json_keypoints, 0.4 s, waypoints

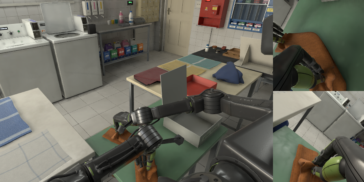R 592 142 863, 25 6 -97, 93 26 25, 0, tips 15 36 125, 21 50 125, 5 50 125, -13 47 121, -27 49 109. L 349 129 866, -16 7 -99, -89 42 17, 0, tips 14 -39 126, 18 -52 126, 4 -51 126, -12 -47 122, -27 -49 110. Base. Camera -39 409 1468, 75 -44 -49, -51 -86 0
{"right": {"points": [562.1, 134.3, 978.6, 582.4, 139.1, 860.0, 601.0, 144.4, 865.1], "thumb": [14.9, 36.1, 125.4], "index": [21.4, 49.9, 125.4], "middle": [4.9, 49.7, 124.9], "ring": [-12.5, 46.6, 121.2], "little": [-27.2, 49.2, 109.4]}, "left": {"points": [367.4, 119.7, 984.0, 339.7, 132.7, 867.5, 357.6, 124.4, 864.1], "thumb": [13.7, -38.7, 125.6], "index": [18.1, -52.2, 126.0], "middle": [4.3, -51.1, 126.0], "ring": [-12.5, -46.9, 122.0], "little": [-27.3, -48.6, 109.5]}, "base": [0.0, 0.0, 0.000]}

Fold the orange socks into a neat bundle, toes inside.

{"right": {"points": [563.0, 137.3, 961.7, 582.3, 142.0, 842.9, 601.4, 147.2, 848.0], "thumb": [17.3, 61.5, 115.5], "index": [19.2, 36.3, 119.6], "middle": [4.9, 45.0, 122.4], "ring": [-12.5, 46.5, 121.1], "little": [-27.1, 49.2, 109.4]}, "left": {"points": [367.4, 122.8, 962.3, 339.9, 135.9, 845.8, 357.8, 127.6, 842.3], "thumb": [17.5, -64.0, 114.9], "index": [19.3, -37.3, 120.0], "middle": [4.9, -43.7, 122.6], "ring": [-12.5, -46.8, 122.0], "little": [-27.9, -49.4, 109.4]}, "base": [0.1, 0.1, 0.000]}
